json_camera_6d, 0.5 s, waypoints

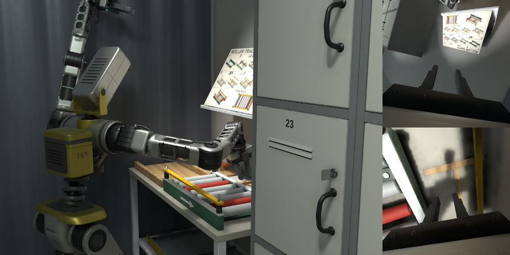R 224 200 1767, 24 93 28, 87 -33 37, 32. L -263 -505 1821, 93 31 -19, 21 -3 98, 41. Camera 551, -1 -99 -16
{"right": {"position": [0.224, 0.200, 1.767], "rotation": [-0.435, -0.155, 0.887, 0.869, -0.330, 0.369], "gripper": 0.032}, "left": {"position": [-0.263, -0.505, 1.821], "rotation": [-0.298, 0.950, 0.094, 0.209, -0.032, 0.977], "gripper": 0.041}}

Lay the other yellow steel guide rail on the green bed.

{"right": {"position": [0.305, 0.186, 1.882], "rotation": [-0.436, -0.147, 0.888, 0.864, -0.346, 0.367], "gripper": 0.032}, "left": {"position": [-0.263, -0.505, 1.821], "rotation": [-0.298, 0.950, 0.093, 0.209, -0.030, 0.977], "gripper": 0.041}}
